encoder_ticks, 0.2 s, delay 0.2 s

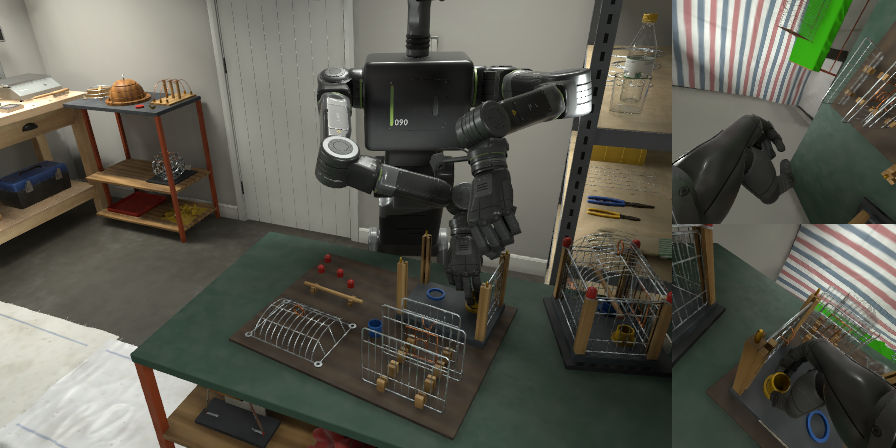R joints 73 -2 -104 83 -145 76 -66, 459 132 60, 4 19 -98, 98 -21 0, 25, tips 16 25 124, 24 65 126, 7 65 125, -10 43 56, -22 42 51. L joints 101 16 -99 63 65 -68 15, 661 131 298, 15 48 -86, -89 45 10, 5, tips 17 -33 106, 18 -61 108, 7 -44 74, -10 -41 66, -22 -39 60. Torso joints 387. Base. Camera 1421 -65 757, -88 -11 -47, -10 99 -4
2882,2029,869,2989,398,2910,1301,25,16,25,124,24,65,126,7,65,125,-10,43,56,-22,42,51,3192,2228,921,2765,2790,1275,2221,5,17,-33,106,18,-61,108,7,-44,74,-10,-41,66,-22,-39,60,387,0,0,2048

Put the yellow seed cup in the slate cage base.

2869,2033,886,2989,386,2918,1287,10,18,39,121,23,56,123,6,60,123,-10,43,56,-22,42,51,3191,2228,920,2765,2789,1275,2221,5,17,-33,106,18,-61,108,7,-44,74,-10,-40,65,-21,-39,60,388,0,0,2048
